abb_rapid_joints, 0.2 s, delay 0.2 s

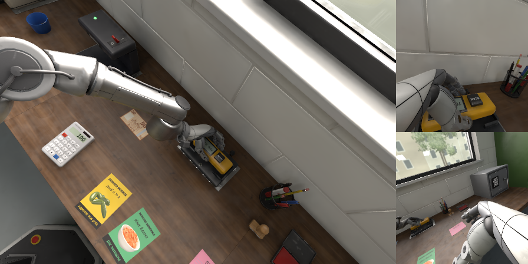R joints 49 50 -11 134 -114 79 -89, 482 -52 267, 4 79 -61, 100 -3 4, 104, tips 9 -10 133, 25 112 135, 7 113 135, -11 113 131. L joints 100 78 -134 75 -125 0 -54, 745 531 71, 50 -45 -74, -71 -70 -6, 50, tips 13 -17 134, 25 -84 136, 7 -84 135, -11 -83 131. Torso joints 684. Camera 577 293 758, 14 41 -90, 99 2 17
T_ROB_R: MoveAbsJ [48.7,49.6,-11.5,134.0,-114.1,79.4,-88.6], vmax, fine, tool0;
T_ROB_R: g_MoveTo 103.7;
T_ROB_R: Set_thumb [8.8,-9.9,133.1];
T_ROB_R: Set_index [24.9,112.2,134.9];
T_ROB_R: Set_middle [6.5,112.7,135.3];
T_ROB_R: Set_ring [-11.4,113.1,131.4];
T_ROB_L: MoveAbsJ [99.6,77.5,-134.0,74.7,-125.4,0.5,-53.6], vmax, fine, tool0;
T_ROB_L: g_MoveTo 50.0;
T_ROB_L: Set_thumb [13.2,-17.5,134.0];
T_ROB_L: Set_index [25.0,-83.8,135.5];
T_ROB_L: Set_middle [6.9,-83.6,135.5];
T_ROB_L: Set_ring [-10.9,-83.3,131.3];
Set_torso [684.3];

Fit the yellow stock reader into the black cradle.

T_ROB_L: MoveAbsJ [98.6,77.9,-132.7,74.8,-125.6,0.8,-54.1], vmax, fine, tool0;
T_ROB_L: g_MoveTo 35.0;
T_ROB_L: Set_thumb [15.2,-55.5,123.0];
T_ROB_L: Set_index [23.4,-60.8,130.5];
T_ROB_L: Set_middle [6.5,-71.6,132.5];
T_ROB_L: Set_ring [-10.9,-79.2,131.1];
